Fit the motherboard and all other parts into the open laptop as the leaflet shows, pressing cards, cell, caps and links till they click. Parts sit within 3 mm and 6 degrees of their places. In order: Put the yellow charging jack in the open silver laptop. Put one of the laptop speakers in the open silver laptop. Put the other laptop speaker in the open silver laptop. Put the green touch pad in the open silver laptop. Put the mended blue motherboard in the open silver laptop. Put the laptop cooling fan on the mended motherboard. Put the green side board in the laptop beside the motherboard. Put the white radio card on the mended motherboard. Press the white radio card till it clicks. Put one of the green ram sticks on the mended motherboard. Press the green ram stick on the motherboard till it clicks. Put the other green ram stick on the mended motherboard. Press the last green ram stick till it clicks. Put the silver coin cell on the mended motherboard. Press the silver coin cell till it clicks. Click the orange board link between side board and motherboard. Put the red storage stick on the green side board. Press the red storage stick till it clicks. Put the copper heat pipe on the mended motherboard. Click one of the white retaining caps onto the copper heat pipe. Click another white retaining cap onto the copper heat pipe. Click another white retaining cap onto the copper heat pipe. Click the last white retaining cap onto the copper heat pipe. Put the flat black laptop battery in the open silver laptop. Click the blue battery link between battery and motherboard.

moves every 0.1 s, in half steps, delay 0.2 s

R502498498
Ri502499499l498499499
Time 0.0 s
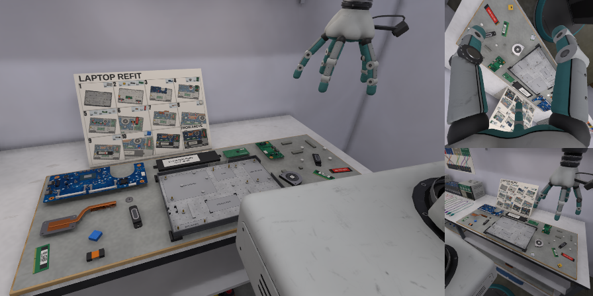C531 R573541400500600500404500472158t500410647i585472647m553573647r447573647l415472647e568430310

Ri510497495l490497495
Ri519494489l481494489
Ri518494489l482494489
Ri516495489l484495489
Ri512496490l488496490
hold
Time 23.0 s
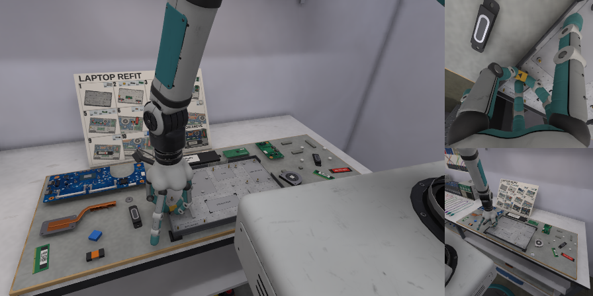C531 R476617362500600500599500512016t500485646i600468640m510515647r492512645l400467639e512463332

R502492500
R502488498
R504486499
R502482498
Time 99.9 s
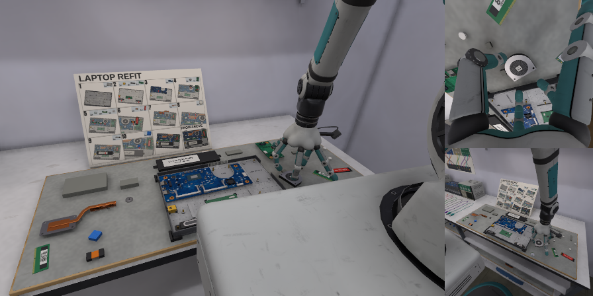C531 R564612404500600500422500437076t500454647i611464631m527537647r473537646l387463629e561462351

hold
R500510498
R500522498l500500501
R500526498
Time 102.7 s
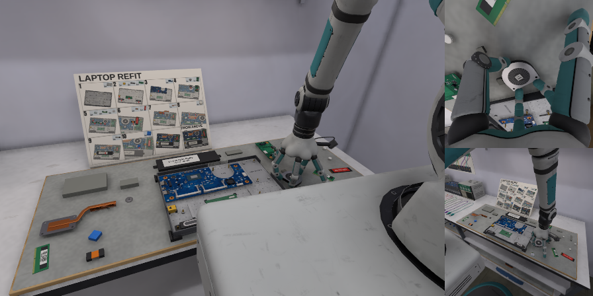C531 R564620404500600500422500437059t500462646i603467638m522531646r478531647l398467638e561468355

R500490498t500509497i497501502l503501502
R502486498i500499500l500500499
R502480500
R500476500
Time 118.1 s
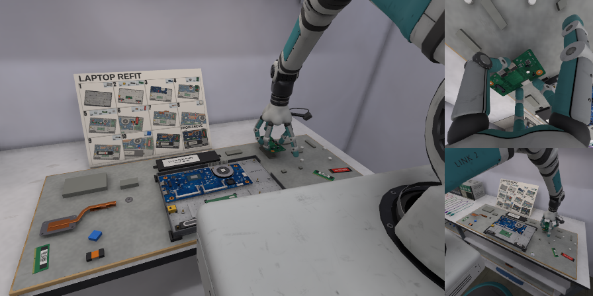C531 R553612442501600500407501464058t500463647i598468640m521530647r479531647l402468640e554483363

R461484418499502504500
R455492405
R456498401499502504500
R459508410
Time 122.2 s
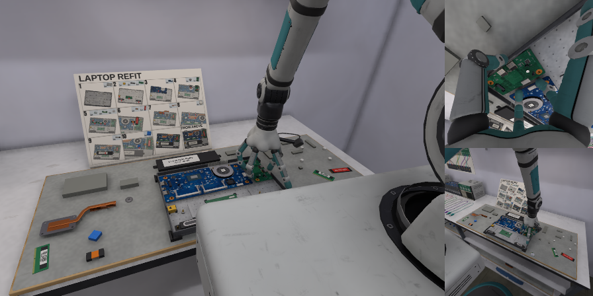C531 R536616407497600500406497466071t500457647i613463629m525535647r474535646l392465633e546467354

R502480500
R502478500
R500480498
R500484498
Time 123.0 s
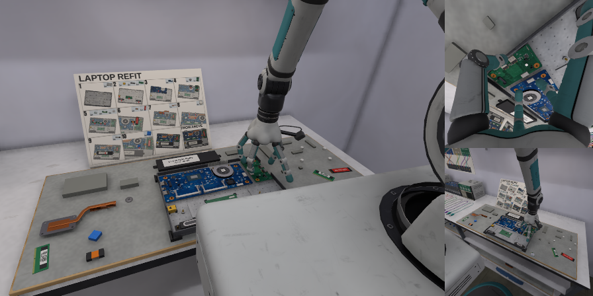C531 R536611407497600500406497466071t500457647i613463629m525535647r474535646l392465634e546463351

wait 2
R507492495500512500500t500504500m498497500r502498500l495499496
R514484490500530500500t500508500m496494500r504495500
R521482483500550500500t500510500m494492500r506492500
R528486478500566498500t500511500m493491500r507491500l497499497
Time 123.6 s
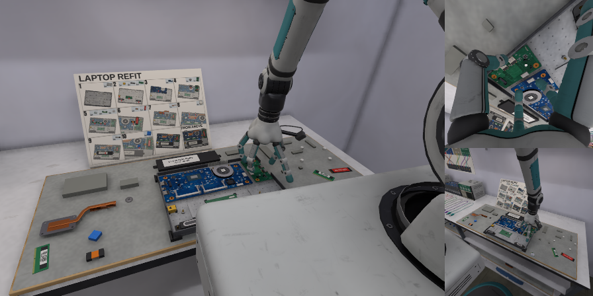C531 R537610407497600500404497472068t500458647i613463629m525534647r475534646l391465633e546463351

R533490473498576498500t500511500m493490500r507491500
R535490473498582500500t500506500m494492500r507491500
R537492474500584500500t500506500m497496500r503496500
R537494472500582498500m498497500r503496500
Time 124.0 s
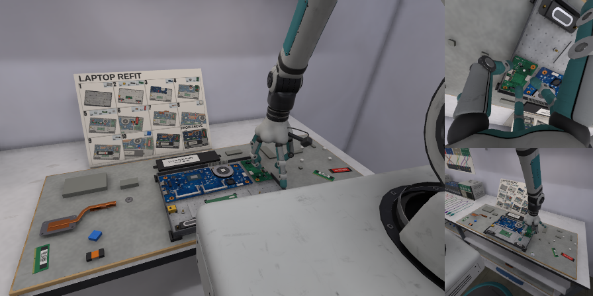C531 R543607402498600501402498521043t500472647i613463629m517524647r482525647l389464631e549458348

R538496470498582498500t500504499i498501502m498498499r501498499l499499499
R535498471498582500500t500501500i500500501m499499500r500499500l498499498
R537498472498582500500m499499500r500499500l497499497
R538500470498582500500l498499498
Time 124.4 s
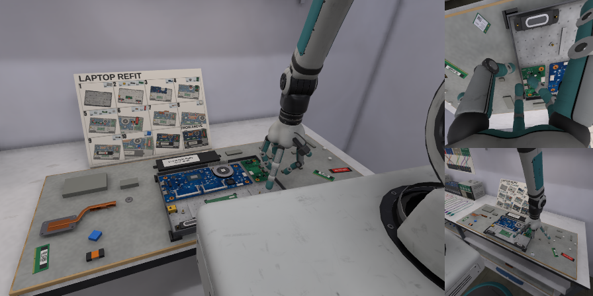C531 R550606397499600501433499574033t500476647i612464629m514520647r486520646l389464631e553455346

R539500472500582500500
R540500470500584500500i501500499
R542502469498582500500l499500499
R542506467498580500500
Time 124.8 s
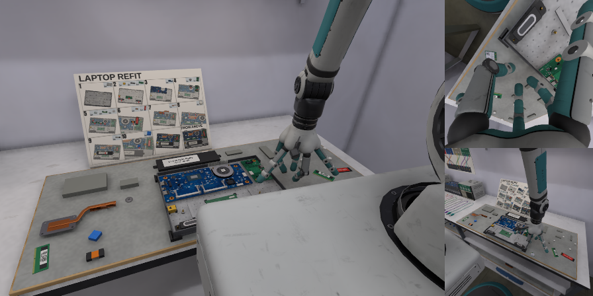C531 R558607391500600501487499599032t500476647i611464631m514519647r485520647l388463630e557453344

R542510469498572500500i502499498
R540512470500560500500
R533514475500536500500
R523516482500516500500
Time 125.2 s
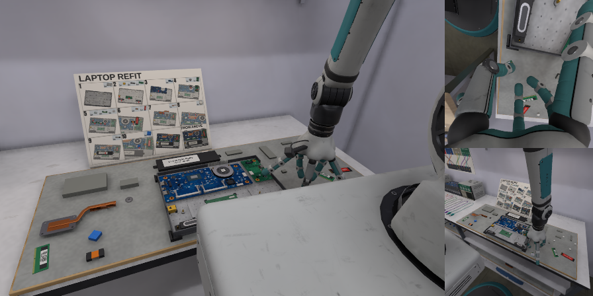C531 R567608384500600500542500591032t500476647i611464631m514519647r485520647l389464631e562453343

R512512490
R505508495
hold
hold
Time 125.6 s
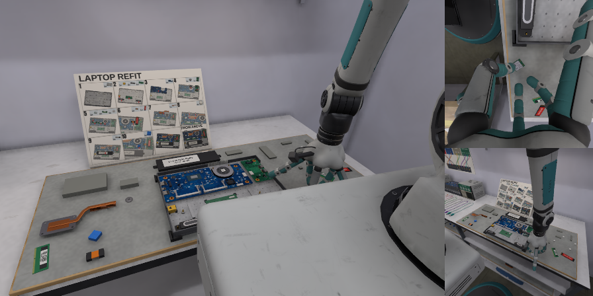C531 R571611381500600500553500585032t500476647i613463629m514519647r485520647l389464631e566454344

hold
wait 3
R500512498500502500500
R501526496
R499530496
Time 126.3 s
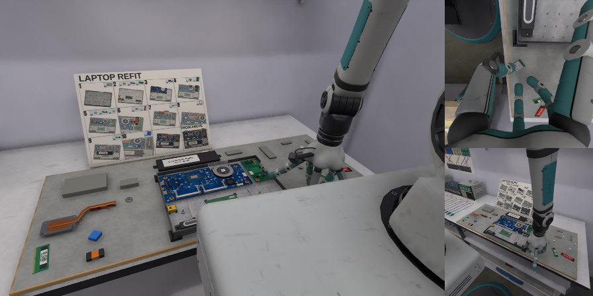C531 R571612381500600500552500585032t500476647i613463629m514519647r485520647l389464631e566454344

R500526498
R500522498
R500518498
R500512498
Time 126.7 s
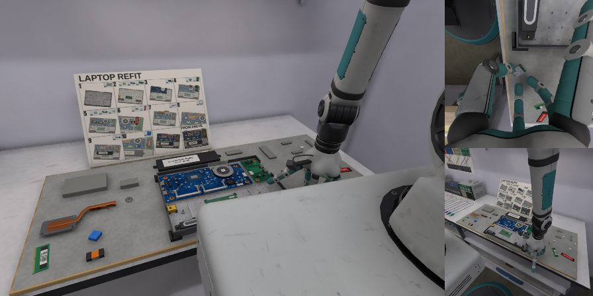C531 R571618381500600500553500585032t500476647i613463629m514519647r485520647l389464631e566459348

R500506498
hold
hold
Rr501499500
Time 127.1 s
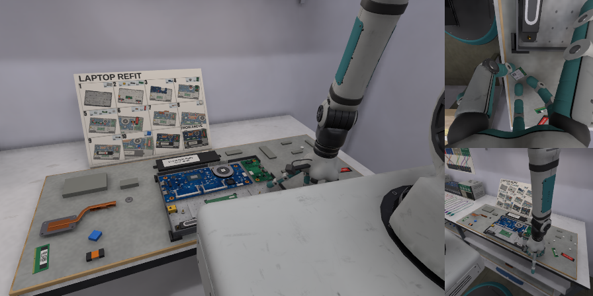C531 R571620381500600500553500585032t500476647i613463629m514519647r485520647l389464631e567461350

hold
Rm501501500
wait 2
Rt500503500m498497500r502497500
Rt500507500m496494500r504495500
Rt500510500m494492500r506492500
Rt500503500m499499500r501499500
Rt500504498i499501501m498497498r503496498l500500499
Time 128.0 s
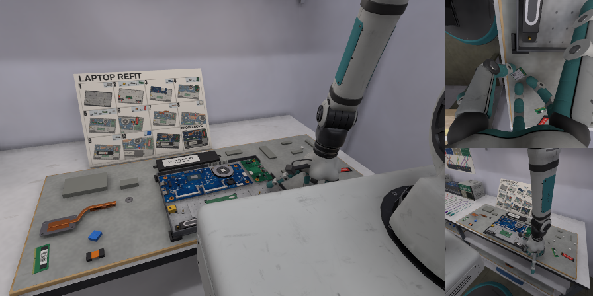C531 R571620381500600500553500585026t500479647i613463629m513517646r488517646l389464631e566461350

Rt500507496i496502504m496494497r504494497l503501502
Rt500509496i493503506m495493497r505493497l506502505
R500502498t500507497i492502506l506502505
Ri493502506l504501503
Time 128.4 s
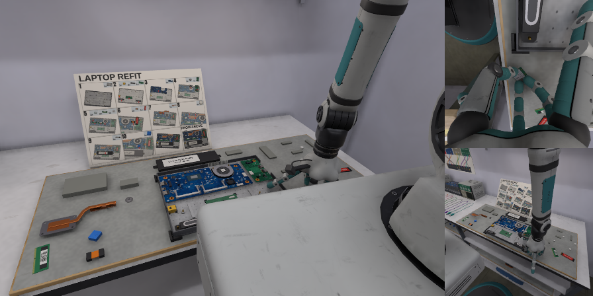C531 R571620381500600500553500585014t500486645i611464631m509513645r491513645l391465633e566461350

Ri494502505l502501502
R500502498i494502504
R501498496
R501494496i497501502l501500500
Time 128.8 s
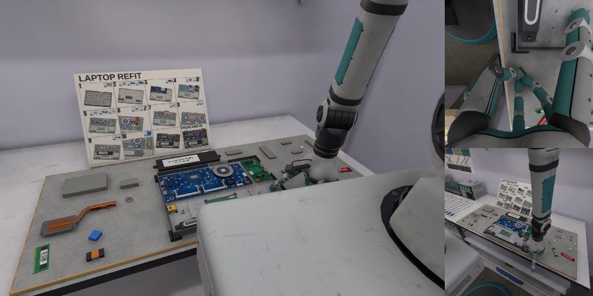C531 R571620381500600500553500585012t500487645i603467638m508512646r491512646l400467640e566461350

R500488498i494502503
R502482498t500504498i494502504m499497498r503497498l502500501
R500476498l504501502
R500476498i496501502l505502503
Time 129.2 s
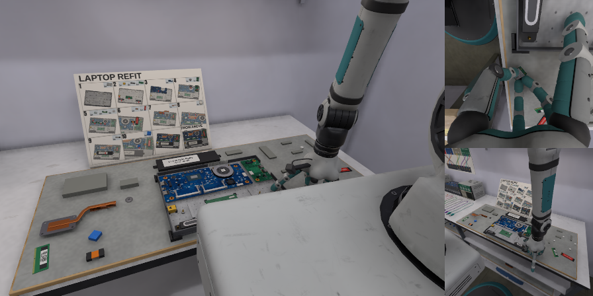C531 R571619381500600500553500585012t500486645i599468640m507512645r491512646l401468640e566460349

R500478498i498500501
R500484498l504501502
R500490498i499500500
R500494500
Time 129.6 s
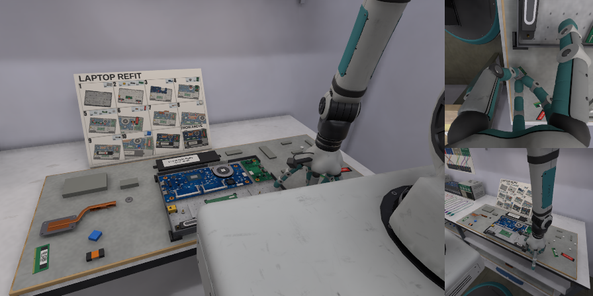C531 R571615381500600500553500585012t500486645i593470644m508512645r492512646l405469642e566456346

Rl502501501
Ri498501501l502501501
R502498498
hold
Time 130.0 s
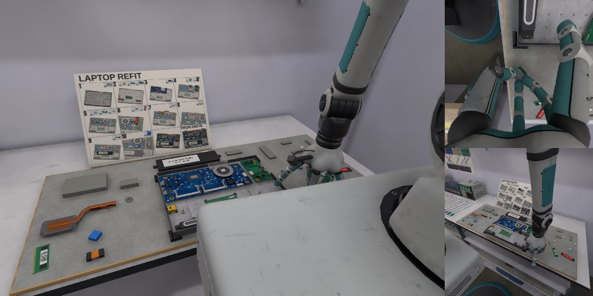C531 R571613381500600500553500585012t500486645i592470644m508512645r492512646l408470644e566455345

hold
hold
R484486499500496500500
R465476502500490500500
R437474503500480500500
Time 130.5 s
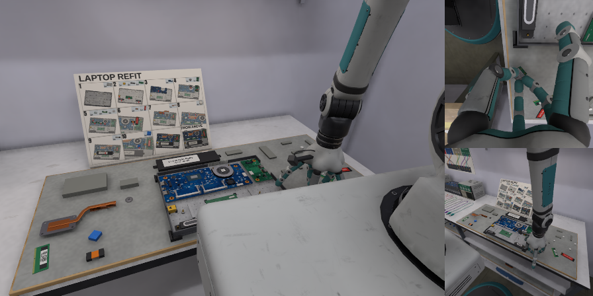C531 R571613381500600500553500585012t500486645i591471645m508512645r492512646l409470644e566455345

R412478505500470500500
R395482509500466500500
R391486510500466500500
R391490508500466502500r503496497l501500500
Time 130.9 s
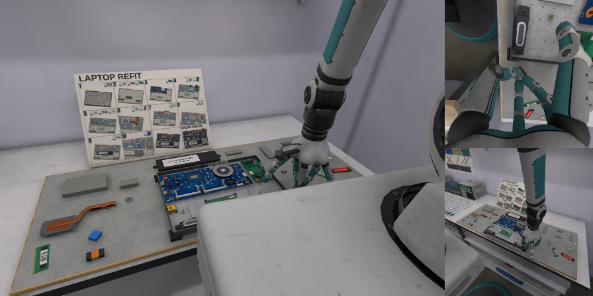C531 R559609382500600500541500591012t500486645i590471645m508512645r492512646l409470644e558452343

R391492510502466502500t500506497i499500500m498496498r503495497
R391494510500466502500r504495497
R391496510500466502500l501500500
R391498508500466502500
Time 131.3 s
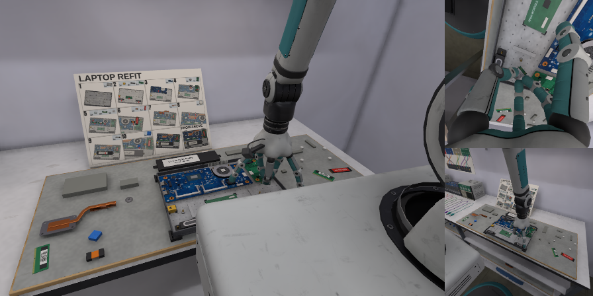C531 R535607384501600500517500599012t500486646i590471645m508512645r492512646l410471645e544452341

R391500508500468502500
R391502510500470502500
R391504510502470502500t500504498m499497499r502497498
R393504510502472502500
